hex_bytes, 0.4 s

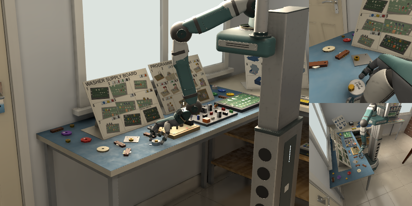R 5 824 1995, -40 78 -48, -77 0 64, 33, tips 15 14 124, 15 80 125, 6 43 74. Base. Camera 1625, 0 31 95, 100 1 0

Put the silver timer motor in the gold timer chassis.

7F18068057D3851823A92800800800800800800800800800800800800
